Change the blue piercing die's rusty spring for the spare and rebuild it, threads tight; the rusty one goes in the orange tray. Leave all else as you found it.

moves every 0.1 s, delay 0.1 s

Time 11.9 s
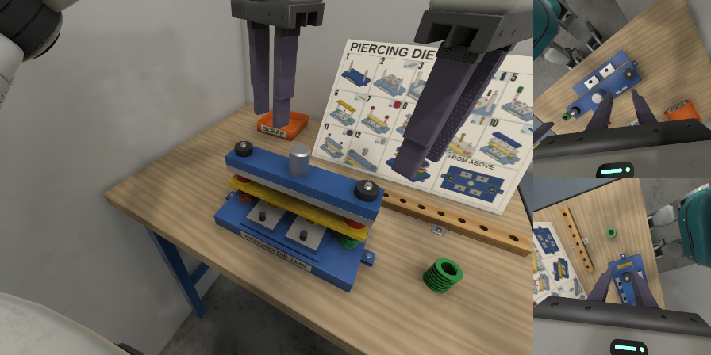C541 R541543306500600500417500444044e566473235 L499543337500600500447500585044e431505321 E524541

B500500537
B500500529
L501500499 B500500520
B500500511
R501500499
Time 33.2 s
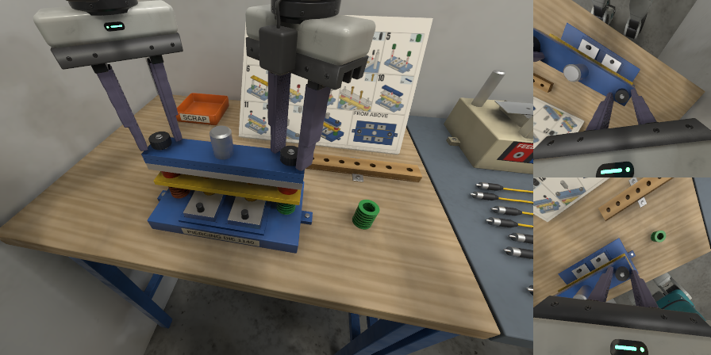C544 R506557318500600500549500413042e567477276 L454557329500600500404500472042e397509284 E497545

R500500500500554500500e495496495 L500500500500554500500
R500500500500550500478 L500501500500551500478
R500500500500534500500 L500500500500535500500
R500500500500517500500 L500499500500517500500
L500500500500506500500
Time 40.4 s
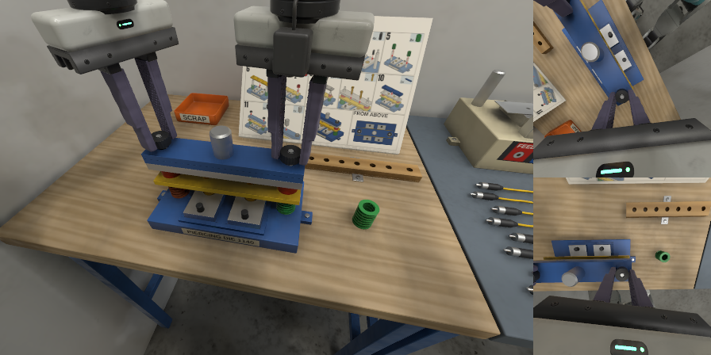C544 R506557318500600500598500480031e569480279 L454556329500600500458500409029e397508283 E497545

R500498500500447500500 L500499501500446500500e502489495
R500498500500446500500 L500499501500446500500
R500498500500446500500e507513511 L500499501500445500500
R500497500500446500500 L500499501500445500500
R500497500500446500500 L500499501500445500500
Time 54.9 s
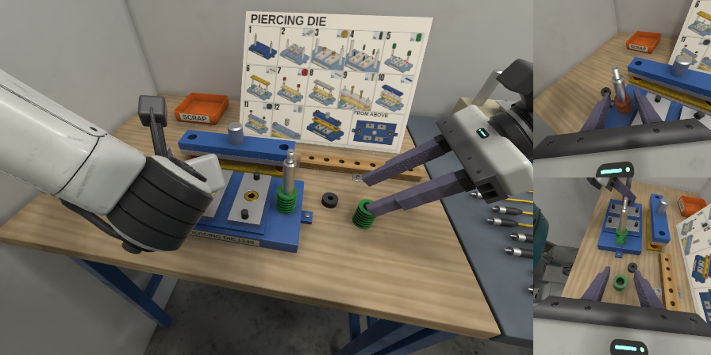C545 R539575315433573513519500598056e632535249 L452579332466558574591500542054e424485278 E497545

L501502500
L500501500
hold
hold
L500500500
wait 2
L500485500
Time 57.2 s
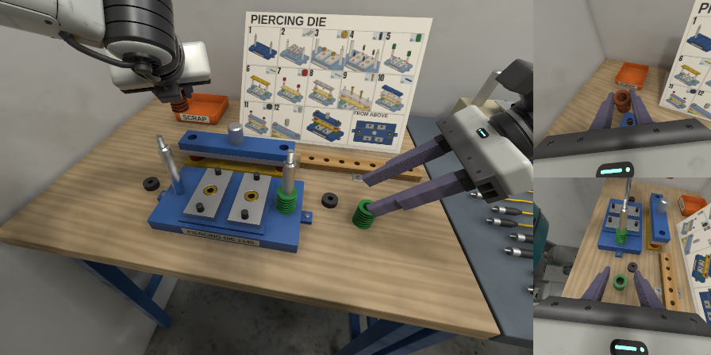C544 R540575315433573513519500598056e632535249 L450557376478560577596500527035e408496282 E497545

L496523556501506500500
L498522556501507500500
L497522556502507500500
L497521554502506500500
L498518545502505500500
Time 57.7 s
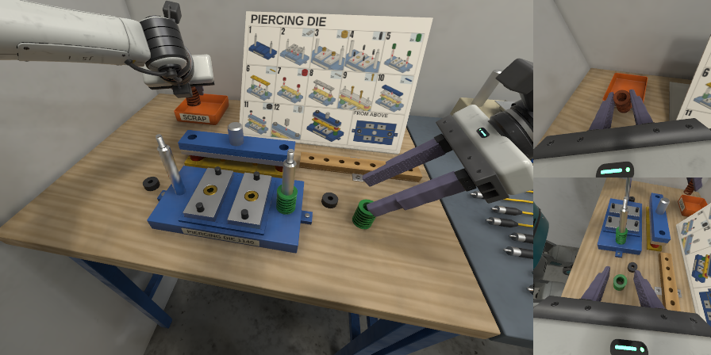C545 R540575315433573513520500598056e632535249 L447570407486559579599501516035e415514295 E497545

L500513533502504500500
L501506517
hold
L502499500
hold
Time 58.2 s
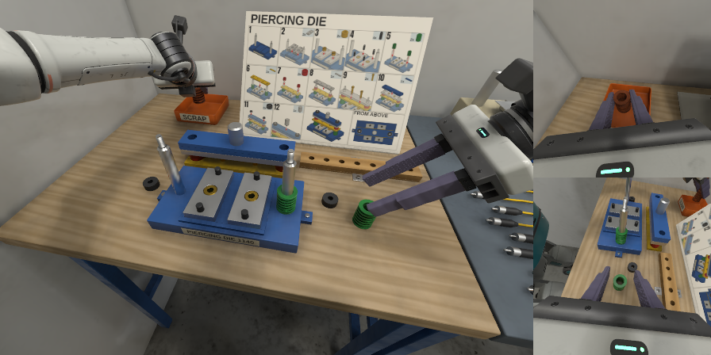C544 R540575315433573513519500598056e632535249 L447574419490558581599500512035e420522298 E497545

hold
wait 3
L501500500
hold
hold
L500499500
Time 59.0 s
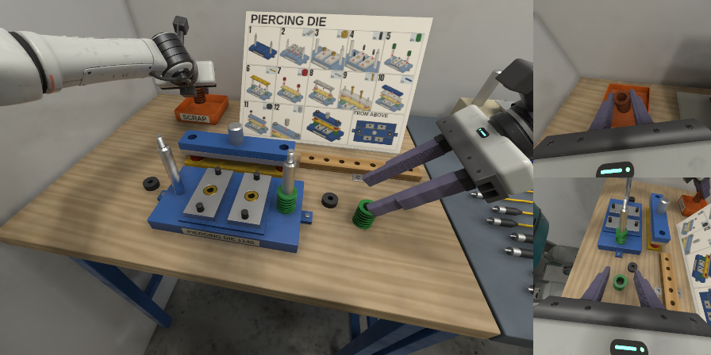C544 R540575315433573513519500598056e632535249 L447574419490558581599500512035e420522298 E497545

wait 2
R500512500 L499509495
R500524499501499501500 L498518490
R500525499 L498523493
R500521499 L500522498
R500514500 L500516500
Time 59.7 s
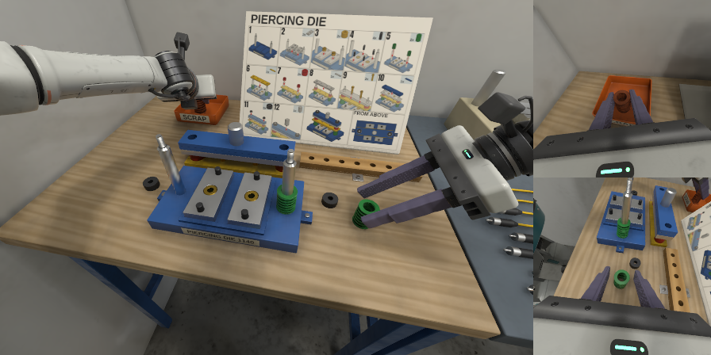C544 R539585315432573513518500598056e632537248 L447584416490558581599500512035e418524298 E497545

R500506500500500499468 L500507500500500500517
R500502500 L500502499
R500501500500500500500 L500502500
hold
L500501500
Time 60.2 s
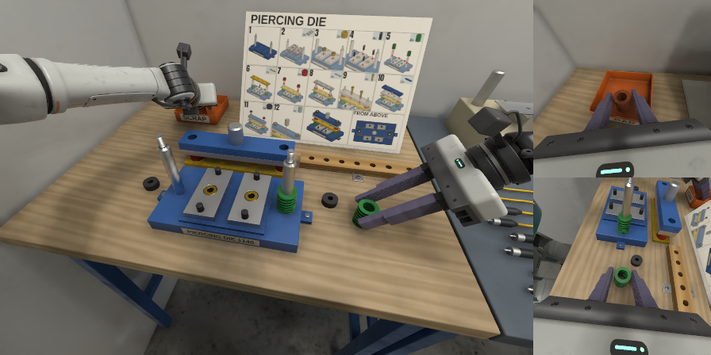C544 R539587315433573513518500598035e632537248 L447586416490558581599500512052e418526299 E497545

hold
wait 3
R496486499 L500483500
R489473496 L500468497499499498516
R473470489 L502465484494494492500
R458474483e493485520 L505471471488489485500
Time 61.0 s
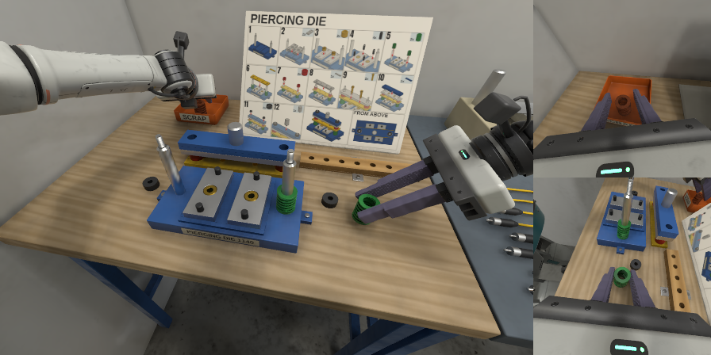C544 R536580314433573513519500598035e631535251 L446577415490560580599497514052e416520297 E497545

R449478479 L508481460484484480500
R444480477 L509492452481479478500
R442481478 L510497448479476479500
R442480480 L510497447478474480500
R441479485e460463542 L510497446478473482500
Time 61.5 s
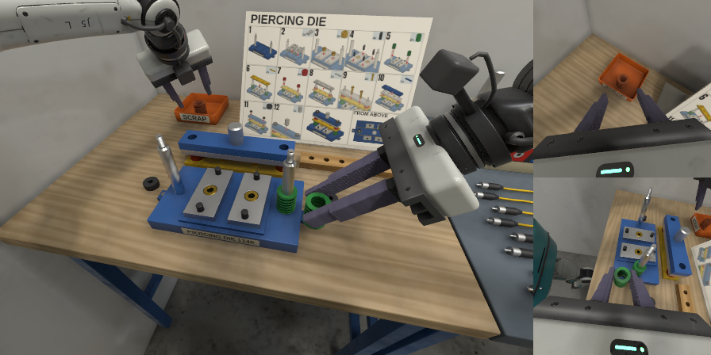C544 R506568302434574513518499598035e620521272 L451569390493585552581474553068e413511293 E497545

R441478493e452461539 L510496447478472485500
R442477505e448466535 L509500450477471488500
R444476517e447475530 L508505455477470491500
R448476530e450485526 L506514469480473494500
R452476539e453492522 L504519483484479496500
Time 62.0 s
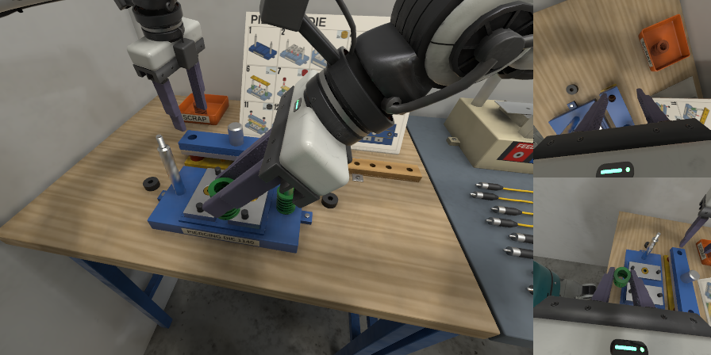C544 R474556304434574512518500598035e591505291 L456569364498599512534490593068e417510294 E497545

R457477545 L501514492490488498500
R461479546
R468482540
R477486531 L500500500
R489492518
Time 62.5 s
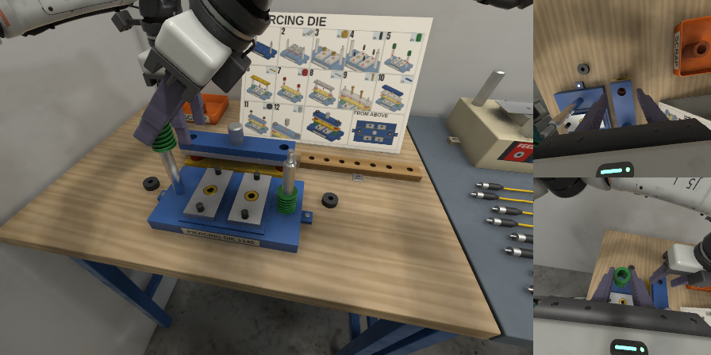C544 R453545326433574512518500598035e569505299 L456574361500600500519500598068e420513296 E497545

R497497506
hold
hold
hold
hold
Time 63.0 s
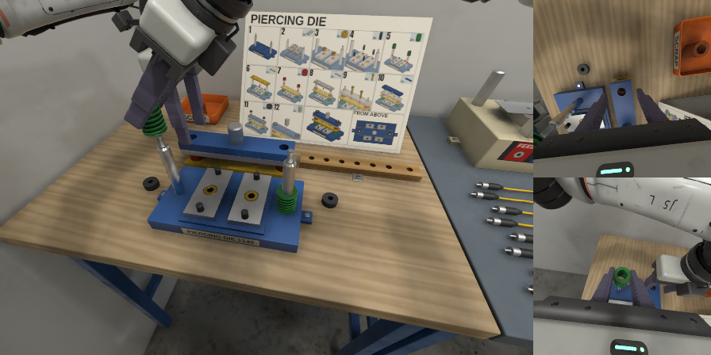C544 R451544329433573513518499598035e568505299 L456574361500600500520500598068e420513296 E497545

R500499501
hold
R500500501
hold
hold
hold
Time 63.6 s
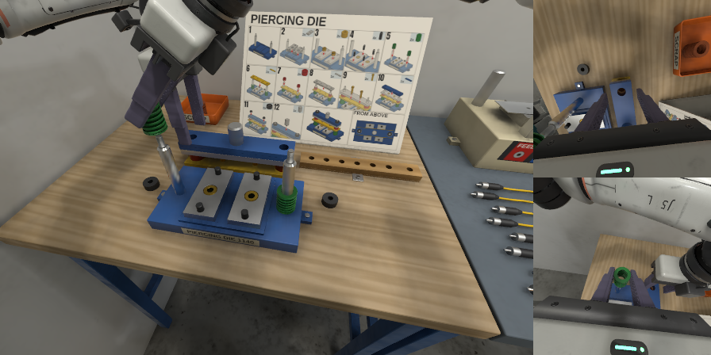C544 R451544329433573513518500598035e568506299 L456574361500600500520500598068e420513296 E497545

R500508499
R500517499499501500500
R500521500
R501523500
R500529499
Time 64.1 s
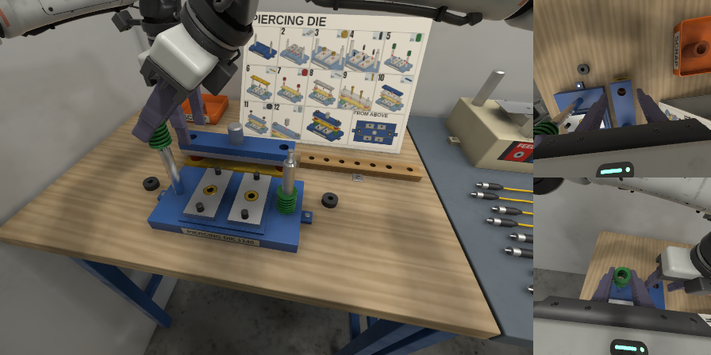C544 R451553329433573513519500598035e569509301 L456574361500600500520500598068e420513296 E497545

R500535500
R500540500e502511504
R500542500
R500539500
R500532499
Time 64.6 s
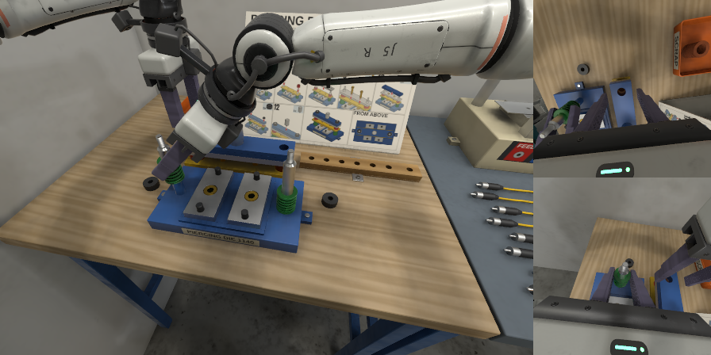C544 R451575329433573513519500598035e569516303 L456574361500600500520500598068e420513296 E497545

R500519499
R500508500500500500519
R500502500
R500501500
hold
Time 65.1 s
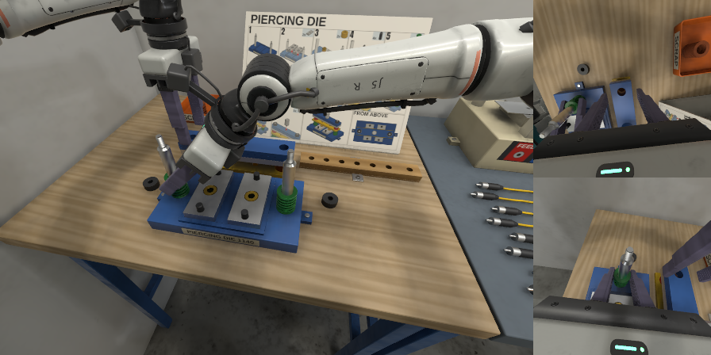C544 R451580329433573513519500598050e569518304 L456574361500600500519500598068e420513296 E497545

hold
hold
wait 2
R504485500500500499500
R510473502500500497514
R528476505499500491500
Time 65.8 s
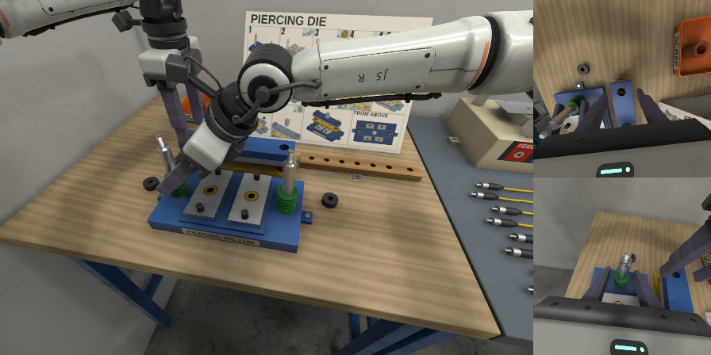C544 R453574329434574513519500598054e570516303 L456574361500600500520500598068e420513296 E497545

R546486508497500485500
R559493512496500481500
R566497515496500479500
R566497523496500477500e502487494
R562496531495500477500e488486497
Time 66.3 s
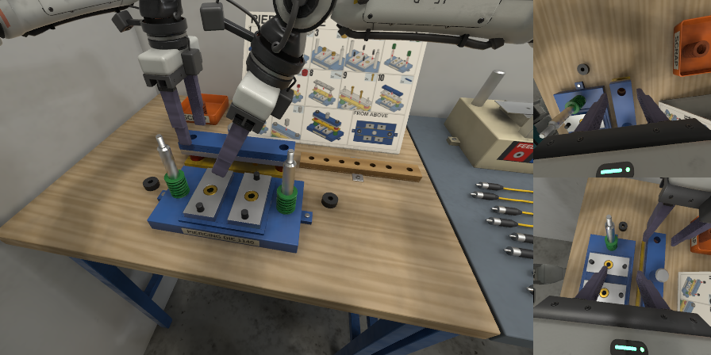C544 R485570337464593507519500598068e577509299 L456574361500600500520500598068e420513296 E497545

R552497536495500478500e476492502
R542500535497500479500
R528510524498500482500
R515519512498500486500
R507515505499500492500
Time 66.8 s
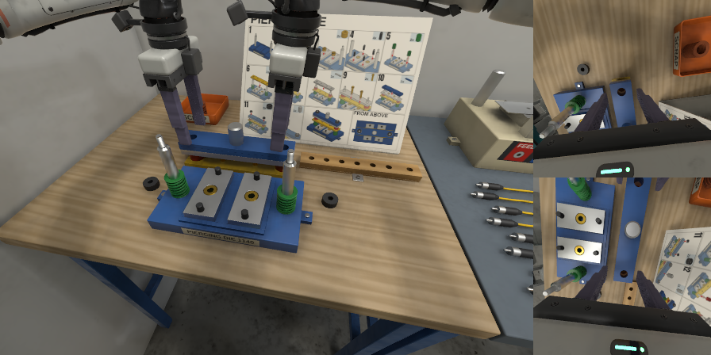C544 R505573351497600500519501598068e563508301 L456574361500600500520500598068e420513296 E497545

hold
hold
hold
hold
hold
R499518500 L500517500
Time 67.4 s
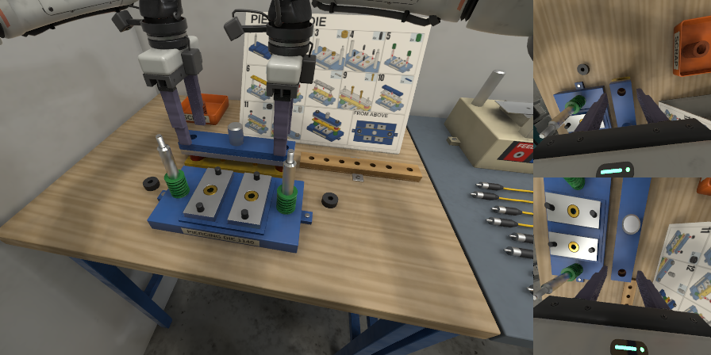C544 R505574351500600500519500598068e562509302 L456574361500600500520500598068e420513296 E497545

R499535501500500499500 L500534500
R500542502 L500542500
R499538500 L500538500
R500525500 L500525500501500500500
R500512500500500500477 L500512500501500500477
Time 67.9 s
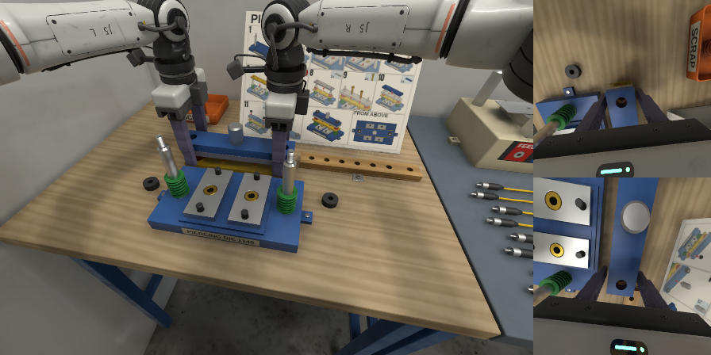C544 R505592351501600500519500598068e563517304 L456592361500600500519500598068e417521297 E497545

R500505500 L500504500
L500502500
hold
hold
hold
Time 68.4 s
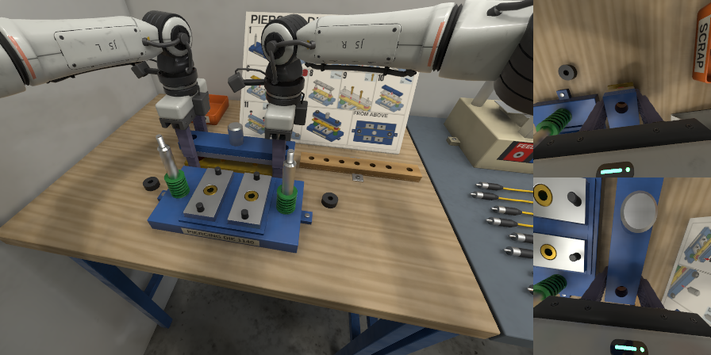C544 R505594351501600500519500598056e563517305 L456593361500600500519500598056e416521297 E497545

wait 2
R500497500 L500497500
R500493500 L500494500
R500491500 L500492500
R500489500 L500490500
R500487500 L500488500
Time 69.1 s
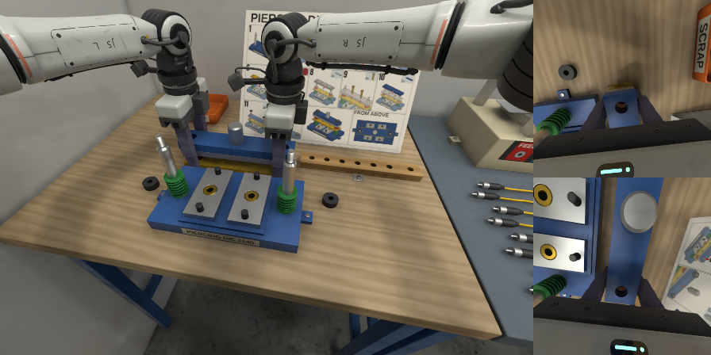C545 R505593351501600499519500598056e563517304 L456593360500600500519500598056e416521296 E497545

R500485500 L500486500
R500483499 L500483500
R500481498 L499481499
R500472498 L500478498
R501470498 L500470498
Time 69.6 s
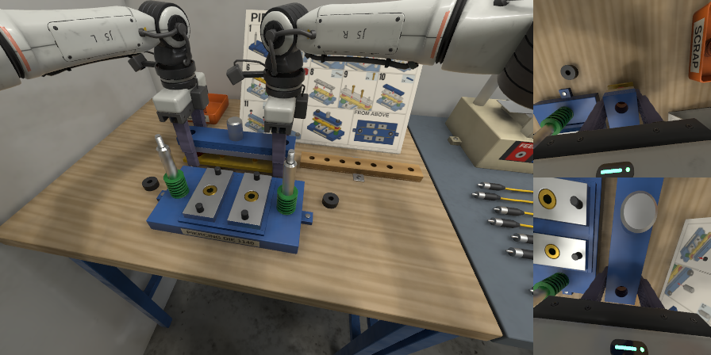C545 R505589351502600499519501598056e562515303 L456589360501600499520500598056e417519296 E497545

R500469498 L499468498
R501471498 L500469498
R501470499 L500469499
R501467498 L500467498
R500463497e497486494 L500462498
